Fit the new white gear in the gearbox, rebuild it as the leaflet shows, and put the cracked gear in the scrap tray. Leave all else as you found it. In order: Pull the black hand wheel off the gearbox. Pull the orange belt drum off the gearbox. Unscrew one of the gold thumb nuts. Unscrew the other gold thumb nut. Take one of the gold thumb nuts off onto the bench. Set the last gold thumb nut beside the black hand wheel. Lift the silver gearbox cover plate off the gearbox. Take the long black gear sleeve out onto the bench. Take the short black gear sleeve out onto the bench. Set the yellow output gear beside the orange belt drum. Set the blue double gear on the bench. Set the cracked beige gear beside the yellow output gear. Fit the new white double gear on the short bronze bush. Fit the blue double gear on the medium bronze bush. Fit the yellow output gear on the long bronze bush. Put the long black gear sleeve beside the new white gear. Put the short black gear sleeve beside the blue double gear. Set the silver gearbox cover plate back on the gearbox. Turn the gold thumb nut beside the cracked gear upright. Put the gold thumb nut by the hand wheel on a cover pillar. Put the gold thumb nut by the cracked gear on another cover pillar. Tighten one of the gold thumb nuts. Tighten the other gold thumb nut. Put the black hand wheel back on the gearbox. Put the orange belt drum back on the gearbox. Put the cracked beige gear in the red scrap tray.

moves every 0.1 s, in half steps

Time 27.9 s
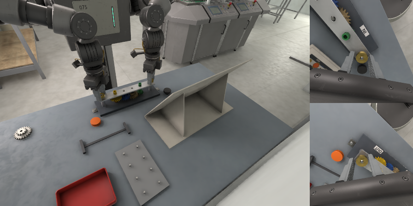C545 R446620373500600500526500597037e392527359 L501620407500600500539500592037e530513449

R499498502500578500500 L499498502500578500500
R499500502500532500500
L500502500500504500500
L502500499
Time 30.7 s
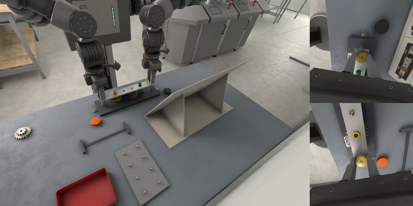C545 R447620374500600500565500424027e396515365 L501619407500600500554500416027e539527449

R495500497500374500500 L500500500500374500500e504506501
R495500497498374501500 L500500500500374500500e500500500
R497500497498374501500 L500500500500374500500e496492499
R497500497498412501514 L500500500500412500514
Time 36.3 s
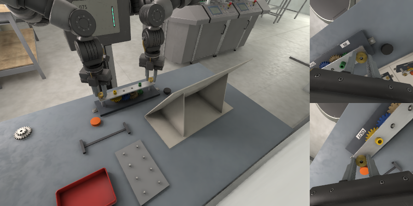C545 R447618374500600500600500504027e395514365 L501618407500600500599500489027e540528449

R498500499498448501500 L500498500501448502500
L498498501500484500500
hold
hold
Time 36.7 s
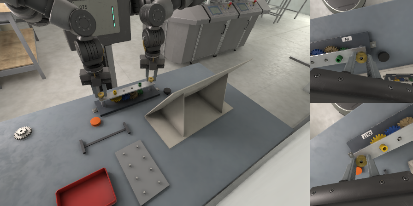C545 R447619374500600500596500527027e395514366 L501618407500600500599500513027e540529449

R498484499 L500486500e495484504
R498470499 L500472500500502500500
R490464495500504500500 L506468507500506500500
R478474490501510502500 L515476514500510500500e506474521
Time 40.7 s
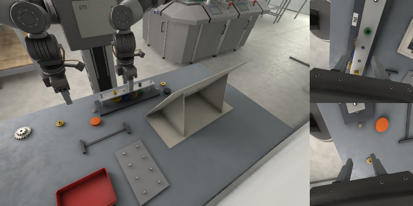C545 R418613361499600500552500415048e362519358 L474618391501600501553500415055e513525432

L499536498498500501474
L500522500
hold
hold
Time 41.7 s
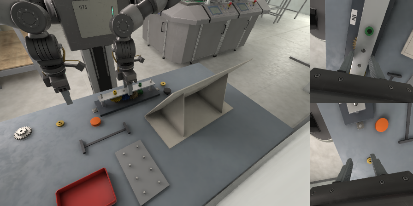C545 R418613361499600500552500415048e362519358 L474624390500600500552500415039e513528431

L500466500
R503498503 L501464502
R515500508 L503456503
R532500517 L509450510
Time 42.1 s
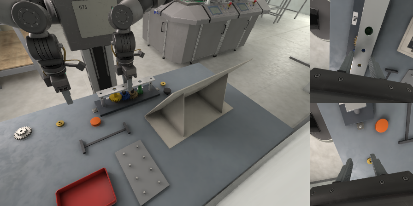C545 R419613361499600500552500415048e363519358 L474618391500600500553500415039e513523433

R557498531 L531454526
R578496544 L553464545e551466545
R592498550 L573478562e571474556
R597498552 L584486573e582482565
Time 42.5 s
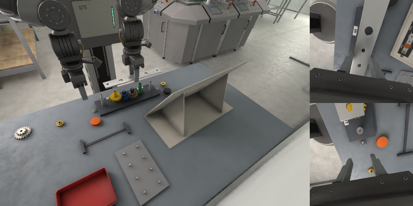C545 R433613369499600500552500415048e379518360 L483609398500600499553499415039e523517441

R597498552 L587492576e584488573
R595500553 L587492576e580490578
R595498551 L586490577e575492582
R595498551 L586490577e571494585
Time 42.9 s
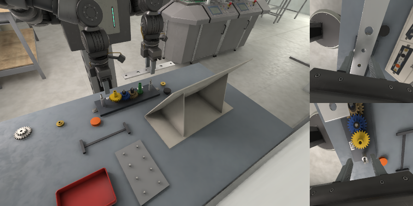C545 R453612379499600500552501414048e399518365 L501607414500600499553499415039e540515457

R592498550499500498500 L586490577e567496591
R585500548 L587492576e560500595
R565498537 L587490576e555504600
R545498524 L586490577e549506602
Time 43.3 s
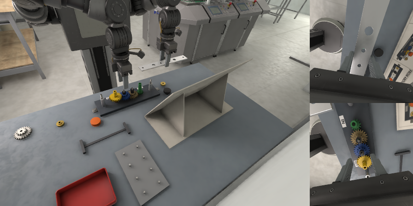C545 R471612389499600500552500415048e416519374 L520606430500600500553500415039e553515477

R522498510 L582490573e543510602
L579492568e535512596
L562494553
L542494535
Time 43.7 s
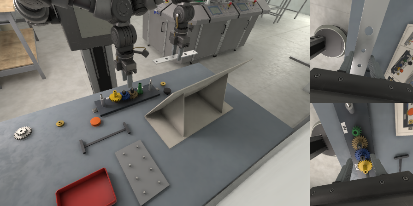C545 R474612390499600500552500414048e418519375 L535604444500600499552500415039e561517497

L520496519
hold
R498500501
hold
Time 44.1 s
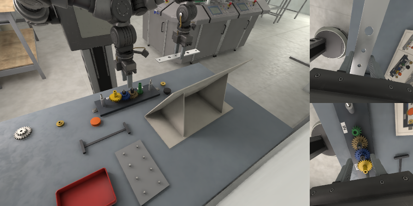C545 R474612390500600500552500414048e418519375 L538604446500600500553500415039e562518500

L500498500
R506502505500500500493
R515506508
R521514515500500500485
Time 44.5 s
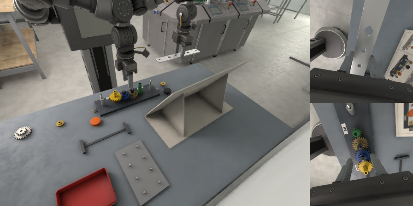C545 R475613391500600500552500414043e420520376 L538604446500600500553500415039e562518500

R524528516
R519542513
R510556505
R502554499
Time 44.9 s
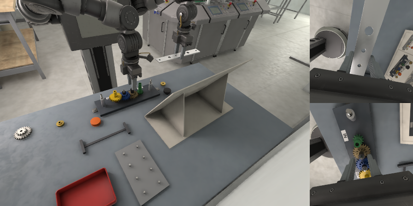C545 R479619393499600500552500414033e425526377 L538604446500600500553500415039e562518500

R498542499
R498524501
hold
hold
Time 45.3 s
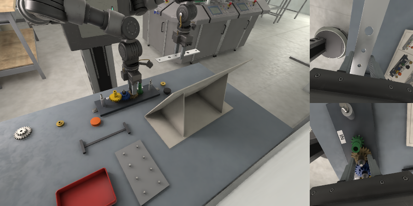C545 R479627393499600500552500414033e426530376 L538604446500600500553500415039e562518500

hold
R498500499500500500476
hold
R500500500
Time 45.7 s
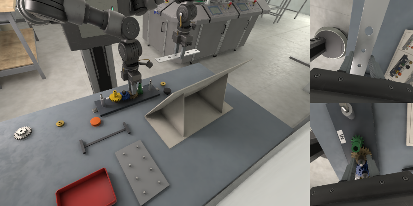C545 R478627393499600500552500414021e426530376 L538604446500600500553500415039e562518500

hold
hold
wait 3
R500482500
R500464500
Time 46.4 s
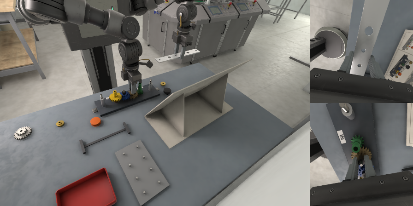C545 R479626393499600500552500415017e426529377 L538604446500600500553500415039e562518500

R499446498
R500442494
R502462479
R505494461
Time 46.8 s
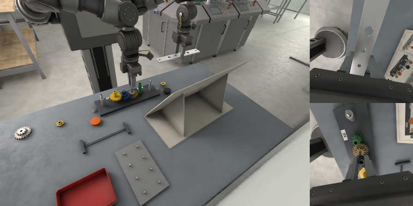C545 R479616391500600500552500414017e423523377 L538604446500600500553500415039e562518500

R509530441
R511554426
R509570420
R510574422499500498500
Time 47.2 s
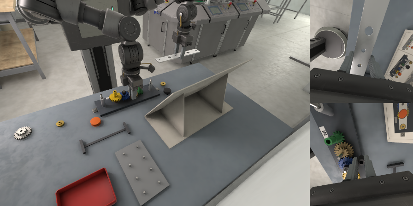C545 R481625378499600500552501414017e424530375 L538604446500600500553500415039e562518500

R510566434
R506552450
R504530472
R500512487500500500515
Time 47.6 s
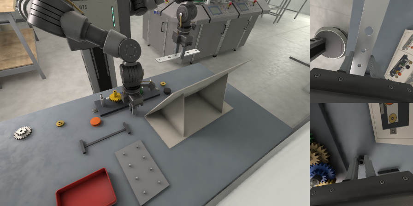C545 R482636367500600500552500415017e426539373 L538604446500600500553500415039e562518500

hold
hold
hold
R500500500
hold
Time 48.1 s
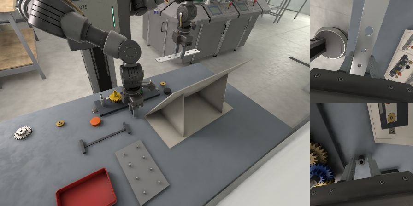C545 R482636366499600500552501415032e426539373 L538604446500600500553500415039e562518500

hold
R500482500
R497462503
R489446518498500499500
R477442536e475444499
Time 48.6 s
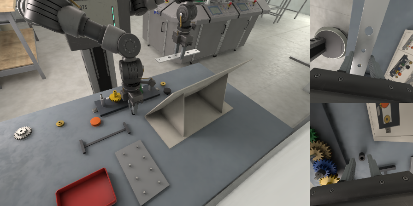C545 R482630368500600500552500414032e425535373 L538604446500600500553500415039e562518500

R465440556
R455440572
R451452575
R457472567
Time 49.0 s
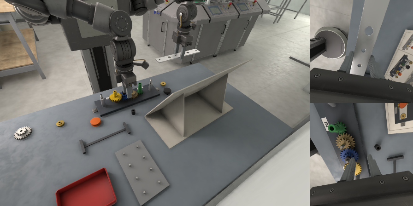C545 R475619379501600499552499415032e417523372 L538604446500600500553500415039e562518500

R471504548
R483530528
R493542511
R497540503
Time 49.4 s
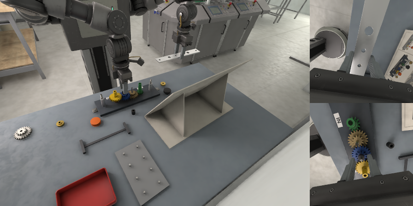C545 R469621388500600499552499414032e416525371 L538604446500600500553500415039e562518500

R500524500
hold
hold
R498500501500500500476
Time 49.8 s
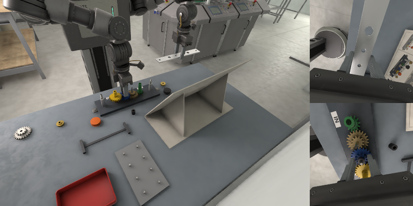C545 R469625388500600499552500415032e417527371 L538604446500600500553500415039e562518500

hold
hold
hold
hold
hold
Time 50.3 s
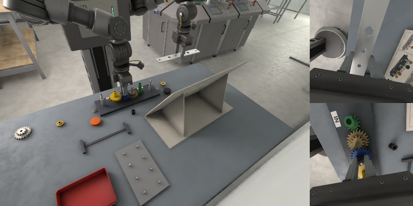C545 R469625388500600500552500414017e417528370 L538604446500600500553500415039e562518500

R500484500
R500466500
R498452499
R491450498
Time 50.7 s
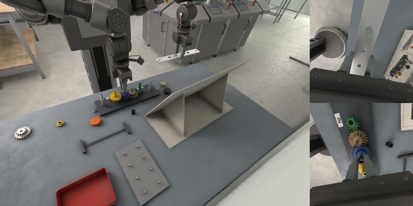C545 R469618387500600499552499415017e416524371 L538604446500600500553500415039e562518500

R476462488
R459476475
R436486461
R418490449e419484468
